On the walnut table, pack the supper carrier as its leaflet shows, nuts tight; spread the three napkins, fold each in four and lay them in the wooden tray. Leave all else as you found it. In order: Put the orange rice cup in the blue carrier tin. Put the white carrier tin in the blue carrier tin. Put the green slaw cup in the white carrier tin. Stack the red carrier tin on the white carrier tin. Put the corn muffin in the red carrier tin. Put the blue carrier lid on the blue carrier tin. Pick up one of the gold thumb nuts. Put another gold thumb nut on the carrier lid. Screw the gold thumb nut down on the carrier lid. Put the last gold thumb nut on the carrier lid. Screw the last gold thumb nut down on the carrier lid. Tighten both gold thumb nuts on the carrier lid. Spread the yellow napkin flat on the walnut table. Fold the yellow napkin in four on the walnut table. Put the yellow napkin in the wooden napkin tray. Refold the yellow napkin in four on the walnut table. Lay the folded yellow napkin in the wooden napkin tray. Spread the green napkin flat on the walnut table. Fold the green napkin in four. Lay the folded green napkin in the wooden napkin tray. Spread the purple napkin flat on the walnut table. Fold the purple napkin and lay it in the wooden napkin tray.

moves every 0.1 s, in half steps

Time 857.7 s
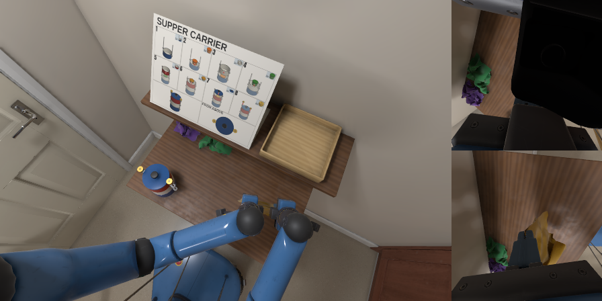C567 R553706281502593537488537408002e519672190 L526706285509593536488537408003e446668240

L498498499500500500509
hold
hold
L500500500
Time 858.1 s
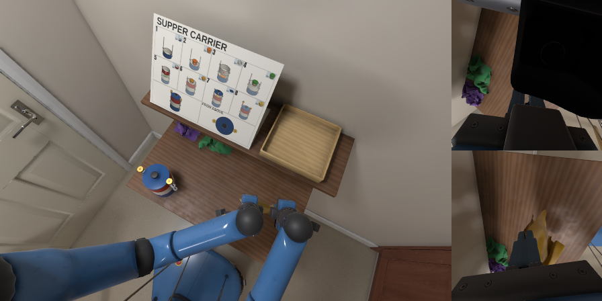C567 R553706281502593537488537408002e519672190 L525706284509593536488537408012e446668240

L500500500500500500507
hold
L499498502500500500503
L495494502
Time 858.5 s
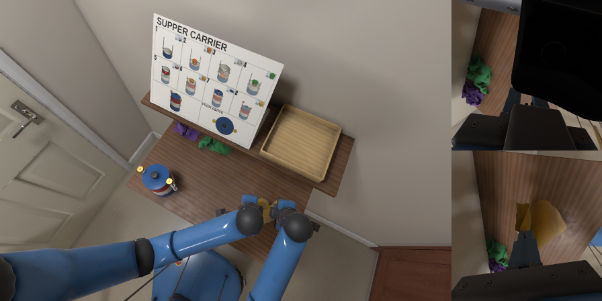C567 R553706281502593537488537408002e519672190 L525706285509593536488537408022e446668240

L490490502
L485486500
L482482500
L479482501
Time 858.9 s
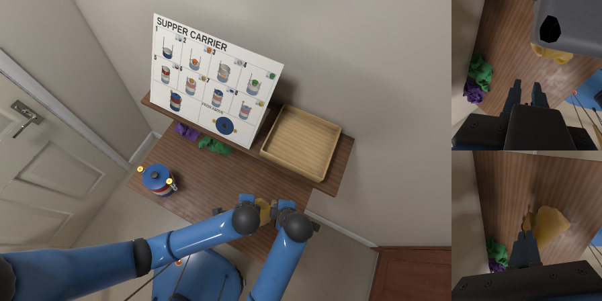C567 R553706281502593537488537408002e519672190 L522703285509593536488537408022e444669239

R500498500 L479482501
R500496500502502501500 L479482503500502500500
R501494498502506501500 L480484506497504496500
R499488497501512503500 L481490509495506491500
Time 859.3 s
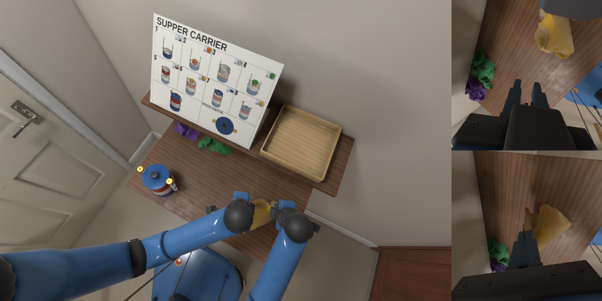C567 R553705281502593538486538408002e518672190 L518699286511593535487537408022e441670239

R498484499502516505500 L480494510495508487500
R497480501503522508500 L478496514494512484500
R498476499505526509500 L478500514491514482500
R498474499505528509500 L480500515491512481500
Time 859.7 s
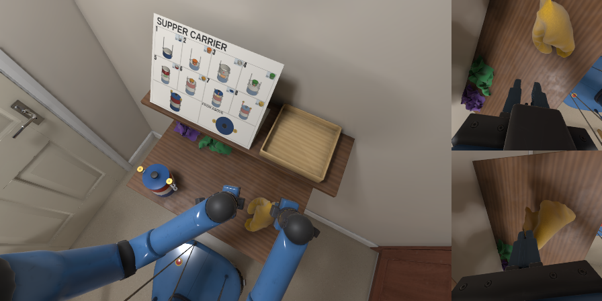C567 R553702281503592539472538412002e518672190 L514698288522593530484534407022e432672238

R498474499503528508500 L480498515491512481503
R498472499503528508500 L480498515491514481500
R500472500505528509500 L480498515491514481500
R500474500505528509500 L478498514491512481500
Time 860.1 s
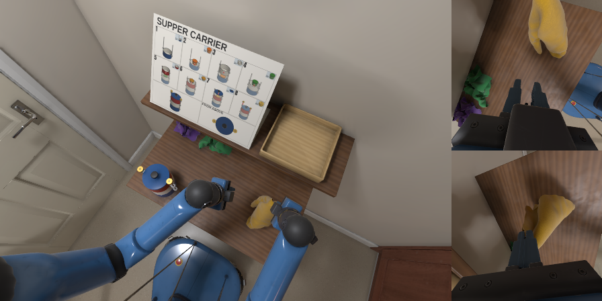C567 R553695281506591541449538423002e518672190 L509698292540589519479530407022e425673236

R500474500505528509500 L478498514491512481500
R499476497505528509500 L477498516491514481500
R499476497504528511500 L477496516491514481500
R498478499504526511500 L481498513491512482500
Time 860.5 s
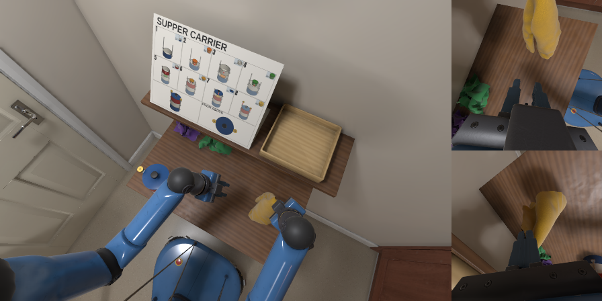C567 R552690280509590543431536437002e518672190 L504697295555583509474527407025e421673233

R497480501503526512500 L483500512490512484500
R497484501503526512500 L485502513488512483500
R497484501505526513500 L490504513487512485503
R496486500504526515500 L495504511484510486500
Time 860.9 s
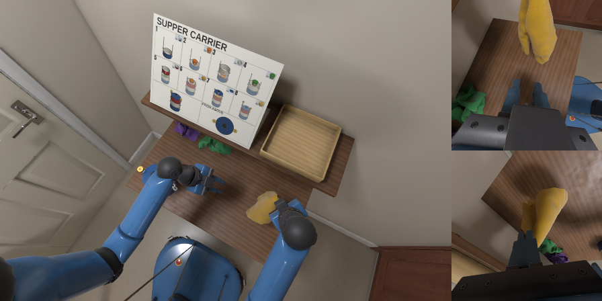C567 R552686281509590543417531454002e519672191 L501698298565576496468522408025e421673235

R496486498504526515500 L495504511484510488500
R498486499504528515500 L495506511484510488500
R497486501506528516500 L495506511484510486500
R497486501505526513500 L495504511484512486500
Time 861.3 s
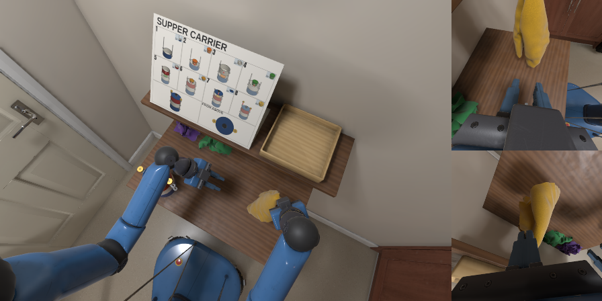C567 R551683281507589545406521473002e519672192 L500699300572567482463514408028e423672240

R498486499505526513500 L495504511484512488500
R496486500504526515500 L495504511484510488500
R496486500504524515500 L495504511485510489500
R498490499503514508500 L497502507490506493500
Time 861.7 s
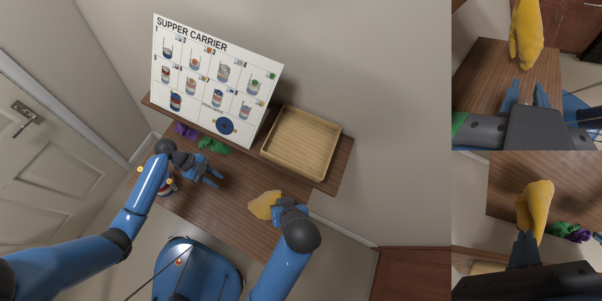C567 R550680281507588546401511493002e519672193 L499700303575557468456507410028e425671247

hold
R501500498500502500500
hold
hold
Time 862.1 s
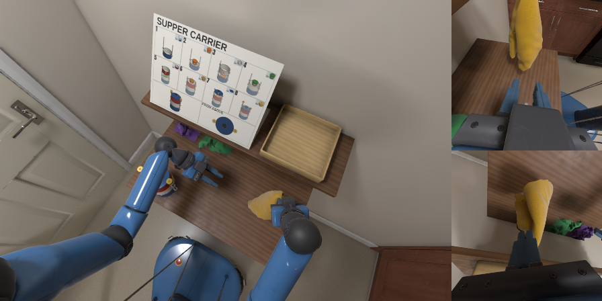C567 R551679281507588546401510495002e519672193 L499700303576556466456506411028e425671248

hold
hold
hold
hold
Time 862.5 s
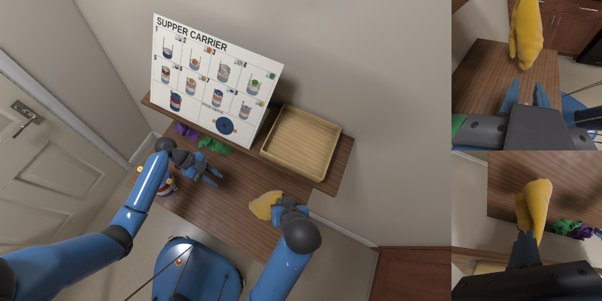C567 R551679281507588546401510495002e519672193 L499700303576556466456506410028e425671248

hold
hold
hold
hold
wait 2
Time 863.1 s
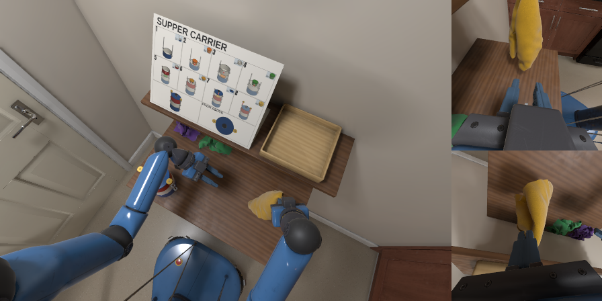C567 R551679281507588546401510495002e519672193 L499700303576556466456506410028e425671248

R497494501503512508500 L499502502495504496500
R497488501505522513500 L496504505491506491500
R498484499505526513500 L495502506491506491500
R498486499504526515500 L497500505
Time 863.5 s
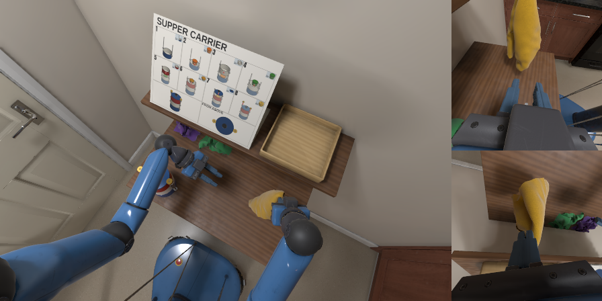C567 R550677281507588548400503509002e520672193 L498701304577550461453504412028e426670252

R497486501504526515500 L499498502498502499500
R497486501504526515500
R496488498503526517500
R496492498503526517500 L500500500
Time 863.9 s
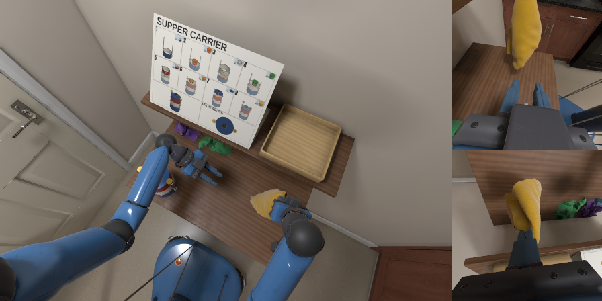C567 R550675281506587549405490528002e520672194 L498701304577550460452503412028e426670252

R498494499505524518500
R496494500504522520500 L500500500
R496496500502522519500
R497496501502524519500
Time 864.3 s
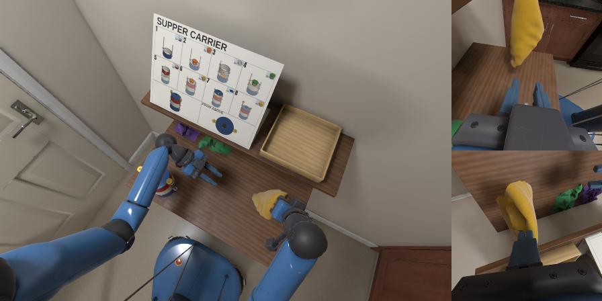C567 R549674281503586550412478543002e520672194 L498701304577550460452503412028e426670252

R498496499503524521500
R496494498503524521500
R496496498502524519500
R497496501502522519500
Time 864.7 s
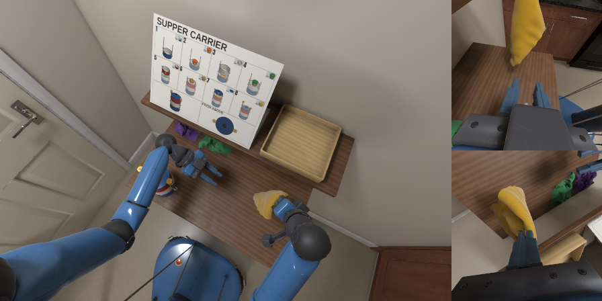C567 R548673281499585552428463559002e521672194 L498701304577550460452503412028e426670252

R497496501504522520500
R498494499504524520500
R496494498502524519500
R496496500502524519500
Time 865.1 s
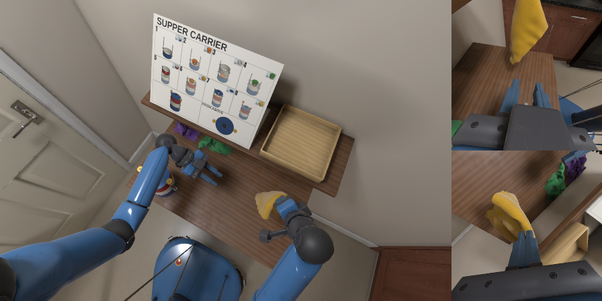C567 R548672281496584554446452569002e521672193 L498701304577550460452503412028e426670252

R496496500504522520500
R498496499504522520500
R498496499501522521500
R497496501499522522500
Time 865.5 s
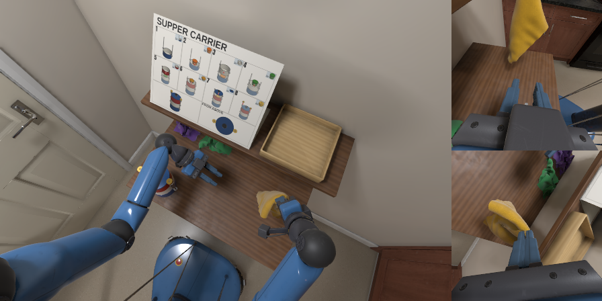C567 R547671281493582557466444576002e520672192 L498701304577550460452503412028e426670252

R497498501499520522500
R497500501499516522500
R497500501496516522500
R497498501495516524500
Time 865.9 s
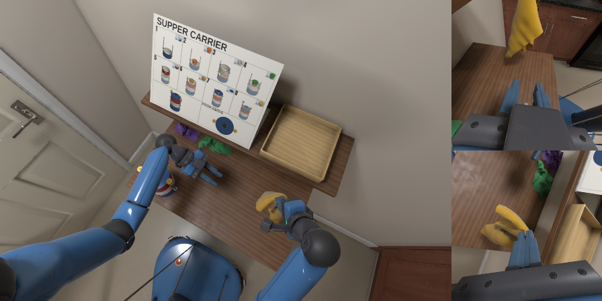C567 R546671281487581557487442580002e521672193 L498701304577550460452503412028e426670252

R497498501495516524500
R497500501495516524500
R497500501496516522500
R496500500496514522500
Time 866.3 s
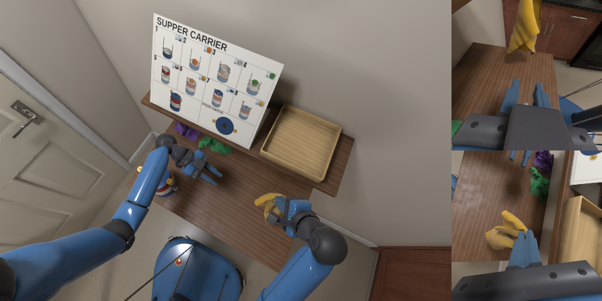C567 R546671281479580556508444583002e523672195 L498701304577550460452503412028e426670252

R496500500495514524500
R497498501495516524500
R497498501496516522500
R497500501496516522500
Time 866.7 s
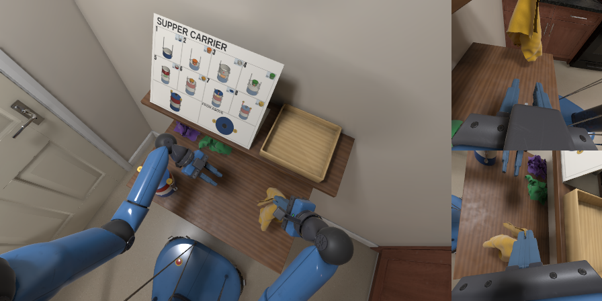C567 R545671282471578556527450582002e524671195 L498701304577550460452503412028e426670252

R497500501494514522500
R499498502496512518500
R499498502499508513500
R497500501499504506500
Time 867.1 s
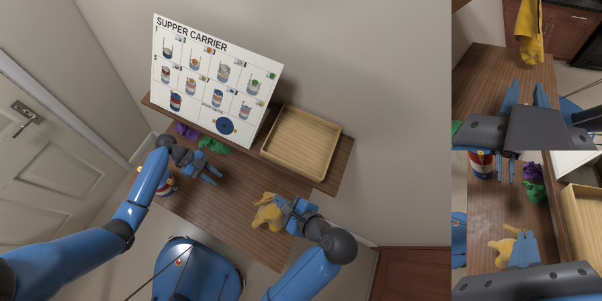C567 R545671282466575557541457581002e525671195 L498701304577550460452503412028e426670252

R498500499498502504500
hold
hold
hold
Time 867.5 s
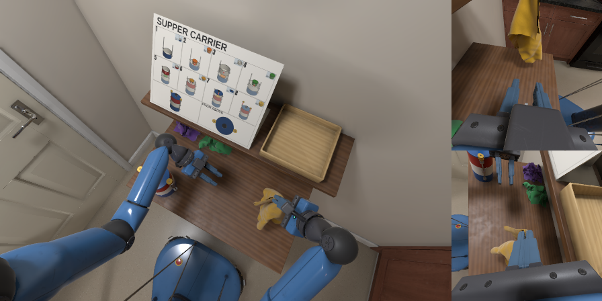C567 R544671282465575557542458581002e525671196 L498701304577550460452503412028e426670252

hold
hold
hold
hold
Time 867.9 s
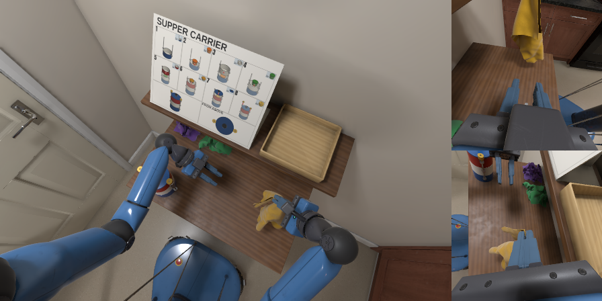C567 R545671282465575557542458581002e525671196 L498701304577550460452503412028e426670252

hold
hold
hold
hold
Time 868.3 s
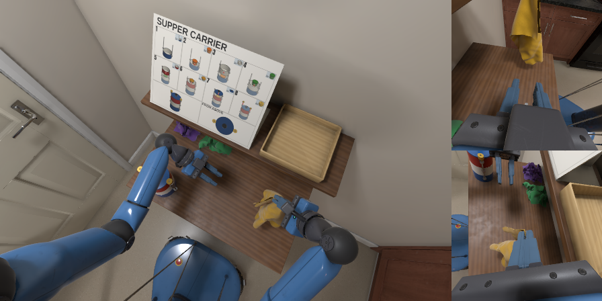C567 R545671282465575557542458581002e525671196 L498701304577550460452503412028e426670252

hold
hold
hold
hold
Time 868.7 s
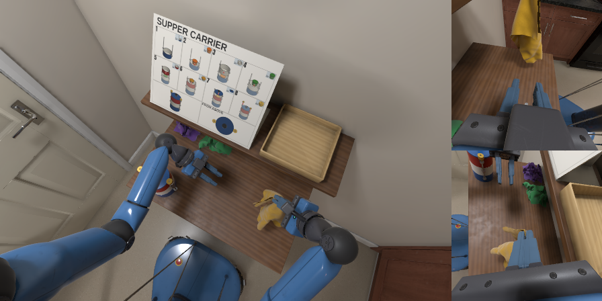C567 R545671282465575557542458581002e525671196 L498701304577550460452503412028e426670252

hold
hold
hold
hold
